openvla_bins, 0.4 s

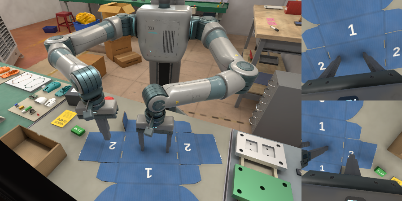R -169 139 656, 7 77 63, -100 3 7, 0. L 17 194 683, 1 78 63, -100 -5 8, 90. Base. Camera 595, -1 -78 -63

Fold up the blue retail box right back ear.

103 176 100 128 123 133 1 128 128 128 128 128 128 179 128 128 128
